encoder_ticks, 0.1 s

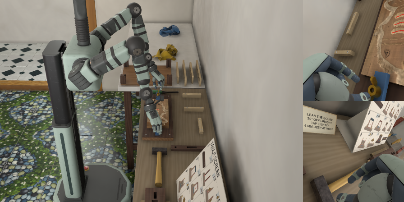R joints 126 -2 20 123 51 6 82, 435 -248 132, 8 3 -100, 38 -92 1, 12, tips 13 22 105, 13 56 105, 5 36 62, -8 34 56. L joints 127 33 -1 123 -15 17 -67, 437 224 103, 0 -1 -100, -83 55 -1, 12, tips 13 -21 104, 13 -56 106, 5 -36 62, -8 -34 55. Torso joints 793. Base. Camera 422 -1638 1217, -1 84 -54, 100 1 0
3480,2030,2278,3446,2634,2121,2982,12,13,22,105,13,56,105,5,36,62,-8,34,56,3493,2428,2041,3443,1873,2242,1287,12,13,-21,104,13,-56,106,5,-36,62,-8,-34,55,793,0,0,2048

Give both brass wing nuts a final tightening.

3496,2027,2272,3497,2594,2241,2871,12,13,22,105,12,57,105,5,36,62,-8,34,56,3491,2428,2042,3441,1872,2241,1287,12,13,-21,104,13,-56,106,5,-36,62,-8,-34,55,793,0,0,2048
